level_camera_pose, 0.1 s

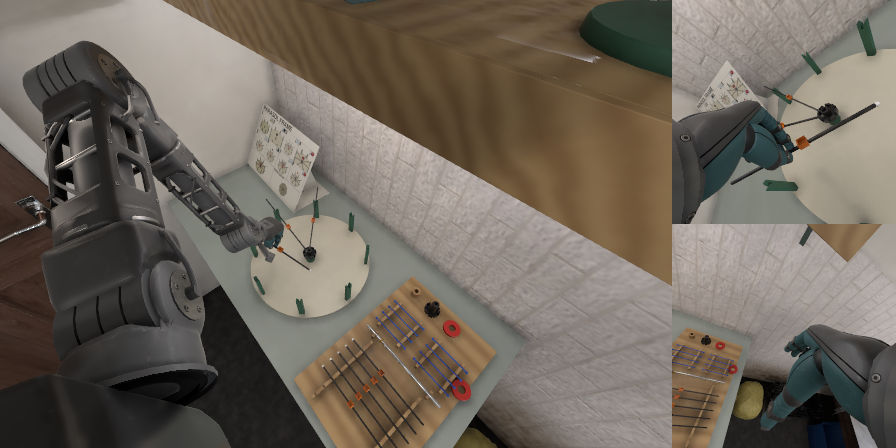R 204 339 -42, 0 100 0, 92 0 40, 96, tips 15 -12 123, 21 106 124, 4 106 125, -13 107 122. L -201 705 489, -20 97 11, -47 0 -89, 0, tips 15 -39 124, 24 -53 126, 6 -54 125, -10 -42 56. Base. Camera 1640, 0 78 63, 100 0 0
R551585240500600500592500540096t500500500i500500500m500500500r500500500 L450676372480597511453500411000t500500500i500500500m500500500r500500500 B500500500

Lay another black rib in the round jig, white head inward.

L443679379476597506479500402000t501490497i499506498m500504498
